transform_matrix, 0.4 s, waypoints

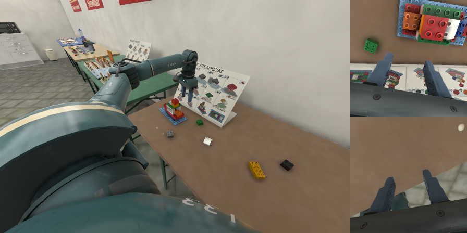R 321 -365 883, 0 0 -100, -30 -95 0, 48. L 528 447 910, -1 0 -100, 22 98 0, 53. Base. Head 47 40. Camera 87 62 1256, 52 56 -64, 74 -68 0
right matrix: 0.953 -0.303 0.001 0.321 -0.303 -0.953 0.001 -0.365 0.001 -0.001 -1.000 0.883; gripper: 0.048
left matrix: -0.976 0.217 -0.008 0.528 0.218 0.976 -0.003 0.447 0.008 -0.004 -1.000 0.910; gripper: 0.053
base: 0.000 0.000 0.000
head: 0.829 0.699

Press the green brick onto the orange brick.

left matrix: -0.920 0.393 -0.008 0.542 0.393 0.920 0.001 0.365 0.008 -0.002 -1.000 0.841
